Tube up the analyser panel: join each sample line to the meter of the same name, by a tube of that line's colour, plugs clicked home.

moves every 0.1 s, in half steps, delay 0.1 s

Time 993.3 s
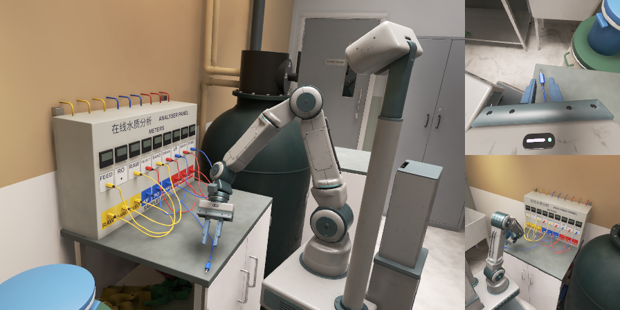C516 R488635466491577436401500514025e551524499

R498514496
hold
R500500500500500500500
hold
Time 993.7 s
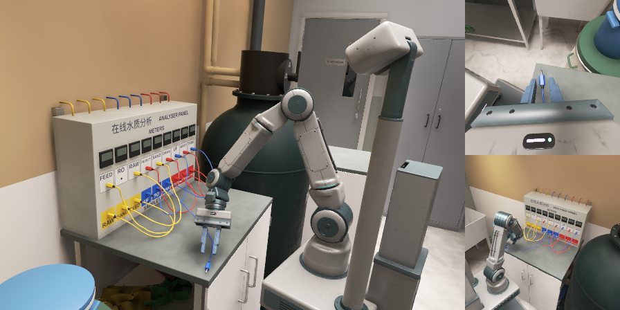C516 R488638465493576436401500511025e549525500

hold
R500500500
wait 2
R501516496
R502532491
R502536489
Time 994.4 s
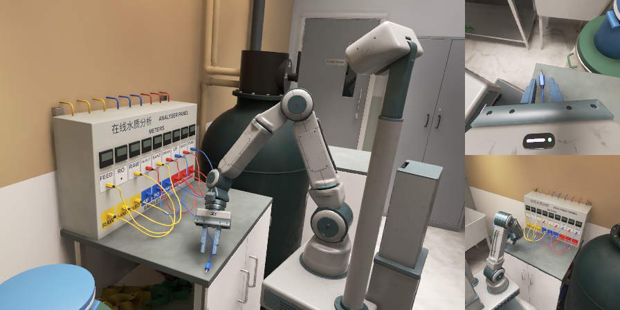C516 R488640464493577436401500511025e547526501

R502528489
R501522487
R498518490
R500512494
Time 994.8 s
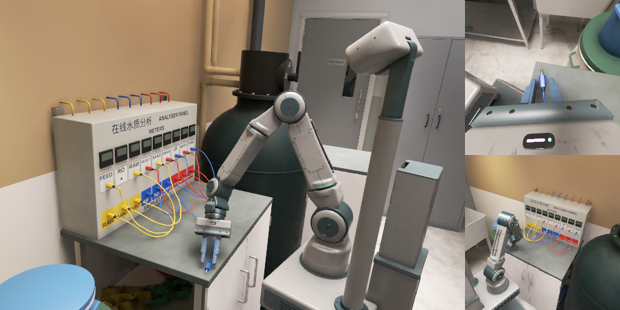C516 R488646461493576436401500511025e543529503

hold
hold
R500500500501500501475
hold
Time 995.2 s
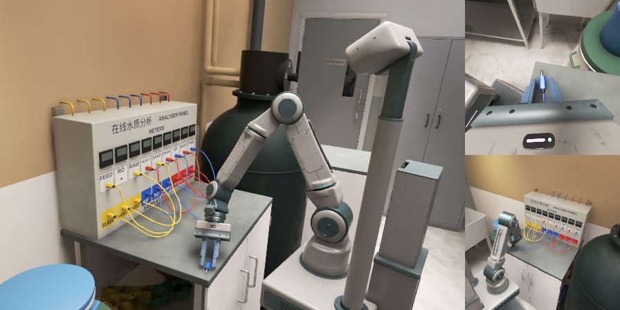C516 R488647461493577436401500511025e543529503

hold
hold
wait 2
R497476500
R493452505500504500500
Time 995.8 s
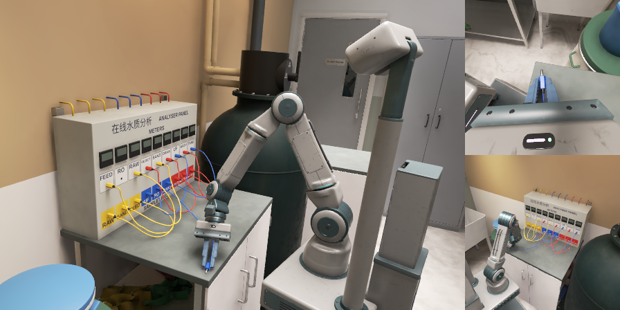C516 R488647461493577436401500511014e544528502

R477432514501516499500
R459426524504528498500
R446428532504536498500
R441434535504538498500
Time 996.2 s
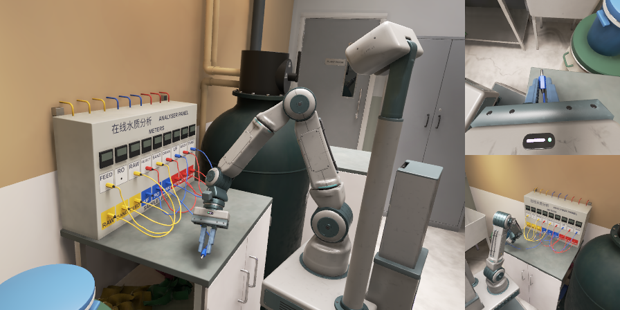C516 R482632465485578439403500524014e554523497

R439438537504540498500
R439438537504540498500
R444442535503540500500
R445448536503540500500
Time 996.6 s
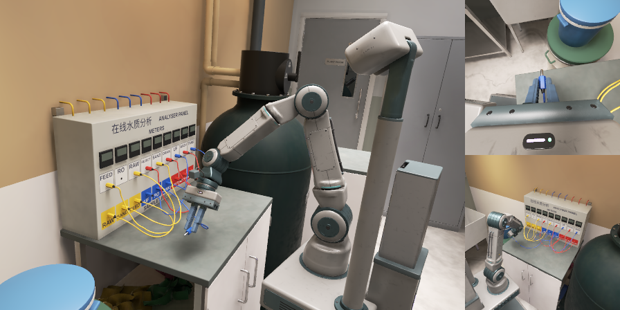C516 R471621471472580447412500548014e559521494

R448454536503540500500
R451456536503540500500
R453462536501540499500
R455466535500540500500
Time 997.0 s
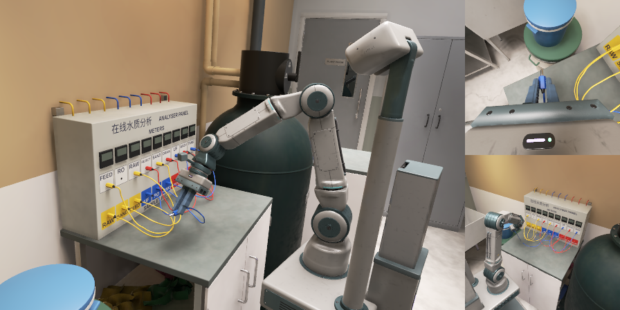C516 R459609479457581460432500573014e562520492

R456470536500542500500
R458472534500540503500
R460476534500540503500
R463480534499540501500
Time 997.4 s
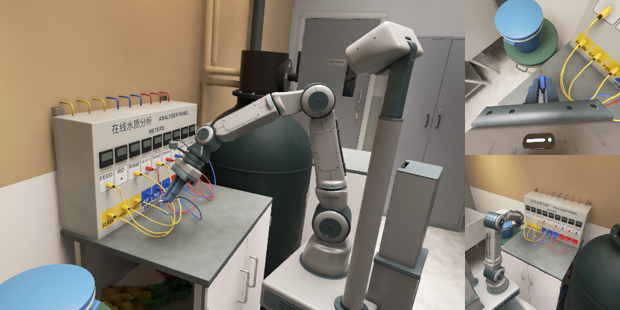C516 R451604486448581472453500588014e561520491

R463482534499540501500
R463486534500540503500
R466488534500542503500
R469490534500542503500
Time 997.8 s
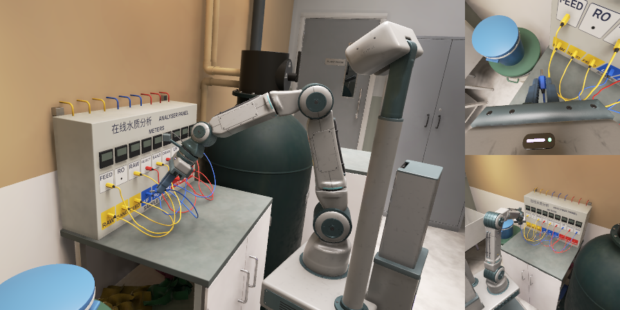C516 R442600494441580490483500599014e558521489

R469490534500540503500
R469494534502540504500
R465496536502540504500
R461500537500540506500
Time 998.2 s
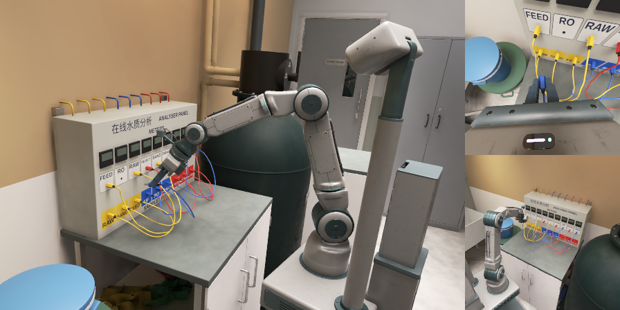C516 R436598500439579506508500600014e555522486

R444508544500538503500e439526469
R431514545500532503500
R434516537500520503500
R450514528
